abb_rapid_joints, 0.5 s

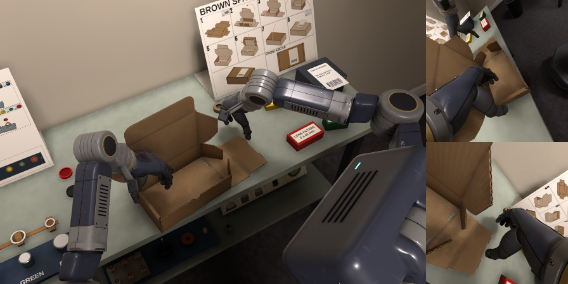R joints 35 90 -88 74 68 -69 33, 629 -186 878, -10 -12 -99, 99 13 -11, 74, tips 15 2 124, 21 92 125, 5 92 125, -12 94 121, -27 92 108. L joints 28 72 -56 71 82 -94 -46, 546 116 892, -1 12 -99, -13 98 12, 68, tips 15 -7 124, 21 -90 125, 4 -89 125, -12 -91 122, -28 -91 109. Torso joints 468. Base. Camera -47 258 1758, 57 -31 -76, -50 -87 -2
T_ROB_R: MoveAbsJ [34.5,90.5,-88.2,73.9,68.5,-68.8,33.4], vmax, fine, tool0;
T_ROB_R: g_MoveTo 74.3;
T_ROB_R: Set_thumb [14.9,2.5,124.4];
T_ROB_R: Set_index [20.9,91.6,125.5];
T_ROB_R: Set_middle [4.5,91.9,125.1];
T_ROB_R: Set_ring [-12.2,94.1,121.3];
T_ROB_R: Set_little [-27.3,92.5,108.0];
T_ROB_L: MoveAbsJ [28.3,71.6,-55.8,71.1,82.2,-93.6,-46.3], vmax, fine, tool0;
T_ROB_L: g_MoveTo 67.9;
T_ROB_L: Set_thumb [15.2,-6.7,124.1];
T_ROB_L: Set_index [21.3,-89.9,125.3];
T_ROB_L: Set_middle [3.8,-89.3,125.0];
T_ROB_L: Set_ring [-12.2,-91.0,121.8];
T_ROB_L: Set_little [-27.7,-90.8,108.7];
Set_torso [467.8];
Set_base [0.0,0.0,0.0];

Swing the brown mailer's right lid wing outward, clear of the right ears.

T_ROB_R: MoveAbsJ [33.6,85.9,-90.5,72.4,64.0,-65.3,35.1], vmax, fine, tool0;
T_ROB_R: g_MoveTo 73.0;
T_ROB_R: Set_thumb [14.9,2.9,124.2];
T_ROB_R: Set_index [20.9,90.6,125.5];
T_ROB_R: Set_middle [3.5,90.9,125.1];
T_ROB_R: Set_ring [-12.3,91.6,121.2];
T_ROB_R: Set_little [-28.0,92.8,107.8];
T_ROB_L: MoveAbsJ [28.0,66.9,-58.1,70.6,78.5,-90.1,-48.5], vmax, fine, tool0;
T_ROB_L: g_MoveTo 62.4;
T_ROB_L: Set_thumb [15.2,-7.7,124.1];
T_ROB_L: Set_index [21.3,-85.2,125.2];
T_ROB_L: Set_middle [3.8,-85.8,125.0];
T_ROB_L: Set_ring [-12.2,-85.6,121.7];
T_ROB_L: Set_little [-27.8,-88.4,108.5];
Set_base [-0.1,0.0,0.0];
